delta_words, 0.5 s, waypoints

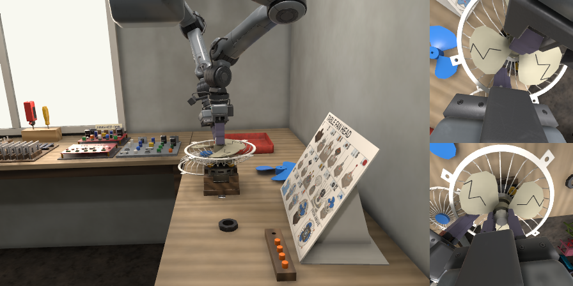R 6 295 1141, 0 100 0, 5 0 -100, 30. L 4 329 1217, 17 87 -47, -94 0 -34, 0. Base. Camera 473, -1 26 97, 100 4 0

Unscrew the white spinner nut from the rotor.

R left 1 down 1 ccw 6 open 11 L right 0 open 1 B500500500
